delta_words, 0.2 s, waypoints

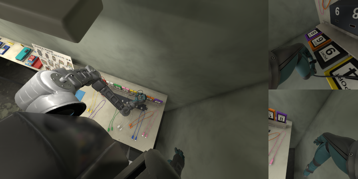R 231 710 -212, -1 100 -1, 80 1 60, 96, tips 15 -12 123, 21 106 124, 4 106 125, -13 107 122. L 71 794 235, 23 15 96, -97 -6 24, 0, tips 16 -36 106, 19 -57 107, 6 -45 63, -10 -43 56. Base. Camera 967, 0 95 31, 100 0 0

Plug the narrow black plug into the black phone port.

R left 1 L left 2 down 3 tipnear 1 cw 4 tipleft 1 close 1t504483490i504516490m500500500r500500500 B500500500
